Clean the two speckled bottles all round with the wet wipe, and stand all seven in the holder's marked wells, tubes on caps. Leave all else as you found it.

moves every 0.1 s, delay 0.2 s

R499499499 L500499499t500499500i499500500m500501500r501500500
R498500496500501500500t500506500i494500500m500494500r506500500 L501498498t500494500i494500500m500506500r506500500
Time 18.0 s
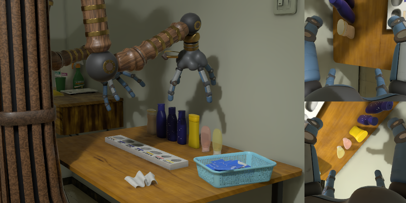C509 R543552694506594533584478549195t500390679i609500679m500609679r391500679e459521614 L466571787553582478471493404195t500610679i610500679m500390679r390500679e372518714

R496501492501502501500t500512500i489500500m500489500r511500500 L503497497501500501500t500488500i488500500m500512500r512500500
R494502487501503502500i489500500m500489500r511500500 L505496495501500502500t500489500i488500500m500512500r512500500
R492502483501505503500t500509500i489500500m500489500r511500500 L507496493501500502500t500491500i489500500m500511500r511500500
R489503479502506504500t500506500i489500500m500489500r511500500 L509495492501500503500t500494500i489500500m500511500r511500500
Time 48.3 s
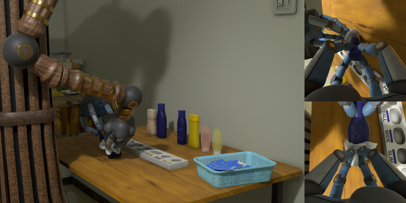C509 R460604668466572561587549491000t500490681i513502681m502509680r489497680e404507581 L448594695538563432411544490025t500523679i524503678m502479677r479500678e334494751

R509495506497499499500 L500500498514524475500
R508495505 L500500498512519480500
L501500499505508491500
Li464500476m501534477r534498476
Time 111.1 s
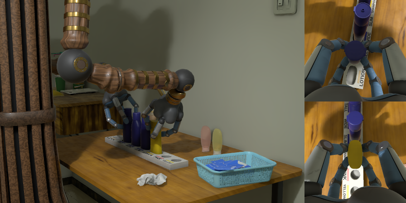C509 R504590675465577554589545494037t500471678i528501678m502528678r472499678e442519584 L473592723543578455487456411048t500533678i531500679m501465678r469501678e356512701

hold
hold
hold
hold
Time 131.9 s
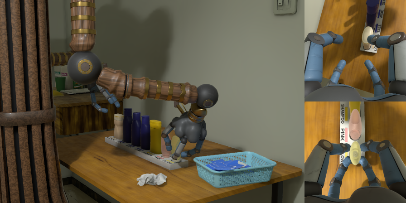C509 R524604646468581550591541492036t500470678i530500678m501527678r473499678e448521593 L455575758558574466483470406090t500555679i555500679m500446679r446500679e357511696

Rt500480501i520500501m500521501r479500501
Rt500484501i517500501m500518501r481500501
Rt500492501i509500501
hold
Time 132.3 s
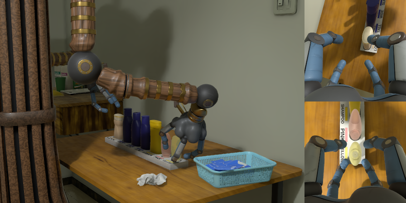C509 R524604646468581550591541492070t500453678i546500678m500543679r458500678e448521593 L455575758558574466483470406090t500555679i555500679m500446679r446500679e357511696

Rt500499500m500503500
Rr497500500
hold
Rr497501501
R499494499r497501501
R499485499
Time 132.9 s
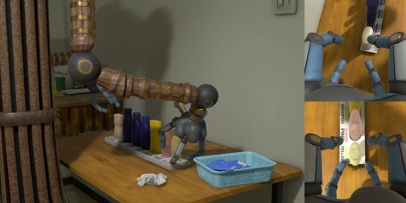C509 R524604646468581550591541492090t500445679i554500679m500555679r447499678e448521593 L455575758558574466483470406090t500555679i555500679m500446679r446500679e357511696

R501473498501500499500r499500500
R503463497501501498500r501500500
R507457493502502497500
R512454487504504495500
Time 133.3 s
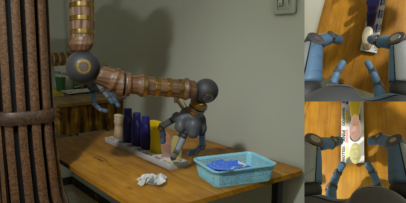C509 R524597645468581550591541491090t500445679i554500679m500555679r444500679e446520592 L455575758558574466483470406090t500555679i555500679m500446679r446500679e357511696

R518459483506506494500e494498492
R522468480506507492500e495499494
R520481480506507492500e495499497
R516493484505506494500e495499498
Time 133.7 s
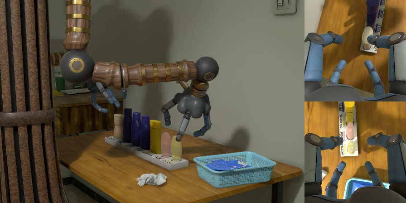C509 R530578640478580555593534487090t500445679i554500679m500555679r445500679e443520588 L455575758558574466483470406090t500555679i555500679m500446679r446500679e357511696

R510500490503504496500
hold
hold
hold
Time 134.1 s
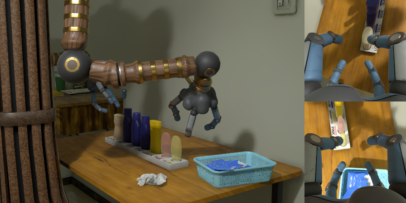C509 R538574634490578562595527482090t500445679i554500679m500555679r445500679e441519587 L455575758558574466483470406090t500555679i555500679m500446679r446500679e357511696

hold
hold
R499499500
R499499501
R499499501
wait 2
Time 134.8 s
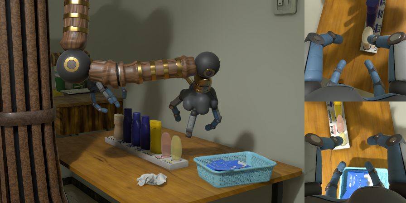C509 R538574634491578562595526481090t500445679i554500679m500555679r445500679e441519587 L455575758558574466483470406090t500555679i555500679m500446679r446500679e357511696

hold
hold
hold
hold
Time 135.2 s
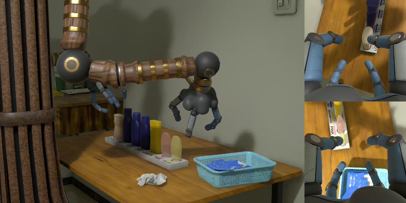C509 R538574634491578562595526481090t500445679i554500679m500555679r445500679e441519587 L455575758558574466483470406090t500555679i555500679m500446679r446500679e357511696

hold
hold
hold
hold
